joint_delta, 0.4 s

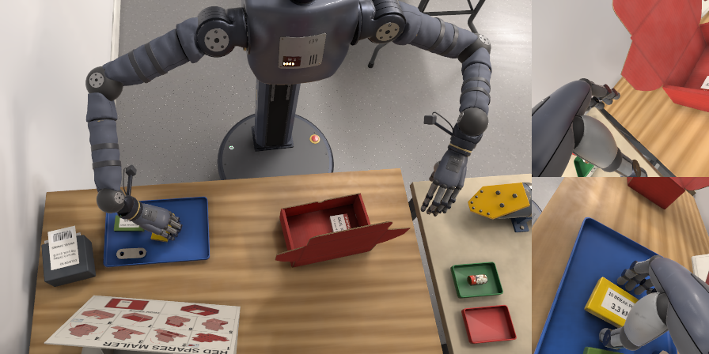R joints 26 72 -44 79 116 -64 -86, 437 -443 19, -2 -1 -100, 31 95 -1, 67, tips 15 7 124, 21 89 126, 4 88 125, -13 89 122, -28 91 109. L joints 7 67 -3 118 75 -52 -4, 504 314 203, 22 -14 -97, -83 49 -26, 96, tips 15 12 123, 21 -106 124, 4 -106 125, -13 -106 122, -28 -104 102. Torso joints 699. Base. Camera 923 -246 1383, -40 9 -91, 14 99 4

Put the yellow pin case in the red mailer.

R501499499499498499501491t500505500i500495500m500495501r500495500l500495500 L502499498500499499501499t500500500i500500500m500500500r500500500l500500501 B500500500
